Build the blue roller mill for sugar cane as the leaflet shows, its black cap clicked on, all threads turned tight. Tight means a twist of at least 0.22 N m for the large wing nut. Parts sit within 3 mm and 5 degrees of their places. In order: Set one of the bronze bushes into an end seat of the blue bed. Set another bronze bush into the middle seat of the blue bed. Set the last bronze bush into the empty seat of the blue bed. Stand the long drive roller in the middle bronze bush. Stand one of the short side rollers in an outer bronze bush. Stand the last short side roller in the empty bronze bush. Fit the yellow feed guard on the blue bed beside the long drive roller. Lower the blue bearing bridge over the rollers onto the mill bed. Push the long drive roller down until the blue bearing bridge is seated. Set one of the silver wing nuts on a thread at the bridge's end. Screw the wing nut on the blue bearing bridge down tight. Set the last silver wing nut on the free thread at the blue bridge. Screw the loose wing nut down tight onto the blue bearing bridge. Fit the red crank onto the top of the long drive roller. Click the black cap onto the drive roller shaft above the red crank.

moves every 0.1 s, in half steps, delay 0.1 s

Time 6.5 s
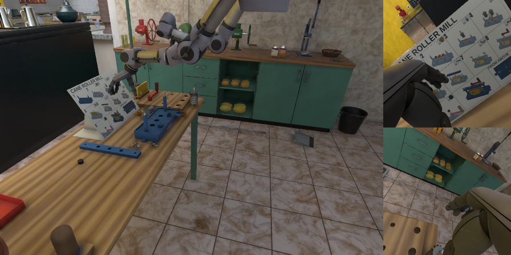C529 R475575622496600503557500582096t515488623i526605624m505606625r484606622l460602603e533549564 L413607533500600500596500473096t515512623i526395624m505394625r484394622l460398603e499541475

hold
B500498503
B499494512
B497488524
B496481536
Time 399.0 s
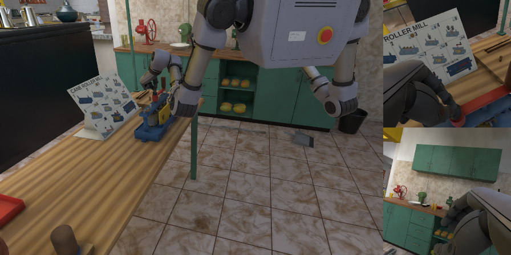C529 R615563578458567562517439578030t515524625i522569625m505569625r487569621l467570610e646590462 L448607544519594527594490468000t513459624i521452625m505456567r488458559l473461554e492588451

L503458499500500500500t502492497i499508497m500500501r500501501l500500501
L508442495
L530440479t502503500i501497501m500501503r500500503l500500502
L554446459t501520502i502477503m500500505r500501505l500501504
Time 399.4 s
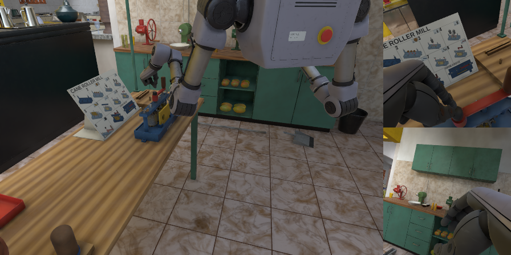C529 R614563578458567562518439578030t515524625i522569625m505569625r487569621l467570610e646590462 L450597543518594527595491469000t513460624i520452625m505456567r488459560l473462555e492587453

L574454443t501530501i503466501m500500506r500501506l500501504
L580458437l500501504
L580460437i502481498l500500502
L574464443t501506499i501492498m500500501
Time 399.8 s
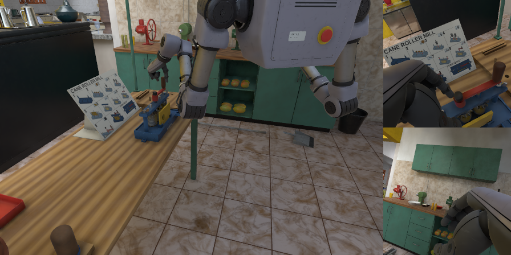C529 R615563578458567562518439578030t515524625i522569625m505569625r487569621l467570610e646590462 L467586530518594527595491469036t514488625i524419627m505456574r489460566l473463560e507591451

L560472453
L542482467i500500499
L521490482
hold
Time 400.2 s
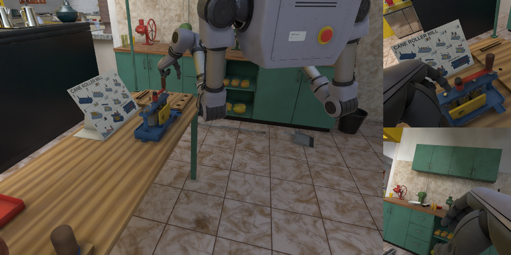C529 R615563578458567562517439578030t515524625i522569625m505569625r487569621l467570610e646590462 L476582522519594527594490468039t515491625i524417626m505457574r489460566l473462560e522591453

hold
hold
hold
hold
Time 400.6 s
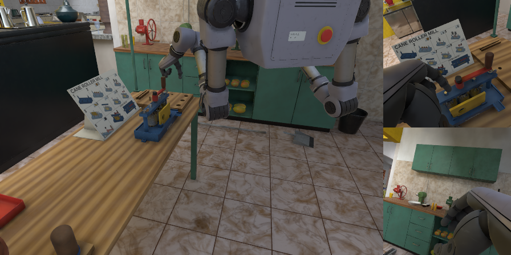C529 R615563578458567562517439578030t515524625i522569625m505569625r487569621l467570610e646590462 L476582522519594527594490468039t515491625i524417626m505457574r489460566l473462560e522591453

hold
hold
hold
hold
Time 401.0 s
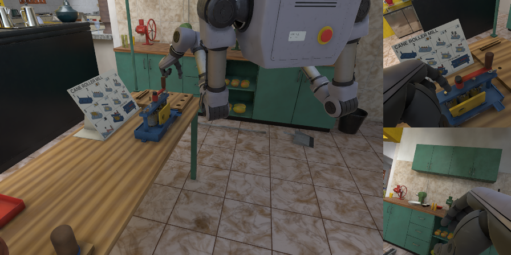C529 R615563578458567562517439578030t515524625i522569625m505569625r487569621l467570610e646590462 L476582522519594527594490468039t515491625i524417626m505457574r489460566l473462560e522591453

hold
hold
hold
hold
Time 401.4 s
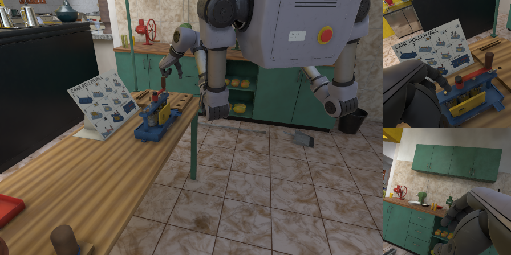C529 R615563578458567562517439578030t515524625i522569625m505569625r487569621l467570610e646590462 L476582522519594527594490468039t515491625i524417626m505457574r489460566l473462560e522591453

done
